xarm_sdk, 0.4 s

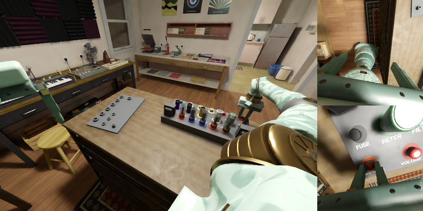R 102 -798 85, 0 0 -100, 99 14 0, 24. L 409 13 374, 0 0 -100, 0 -100 0, 110. Base. Head -47 35. Camera 110 -56 546, 56 -60 -57, -73 -68 0
right.set_servo_cartesian([101.8, -798.3, 85.0, -179.9, -0.1, 98.3])
right.set_gripper_position(187)
left.set_servo_cartesian([409.3, 12.7, 374.4, 179.9, -0.1, 0.0])
left.set_gripper_position(850)
base.move(0.0, 0.0, 0.0)
head.move(-46.9, 35.4)

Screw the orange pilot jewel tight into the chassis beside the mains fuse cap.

right.set_servo_cartesian([101.3, -798.7, 86.6, -179.9, 0.1, 101.5])
right.set_gripper_position(272)
left.set_servo_cartesian([409.3, 13.1, 374.6, 179.9, -0.2, 0.0])
base.move(0.1, 0.0, 0.0)
head.move(-47.0, 35.4)
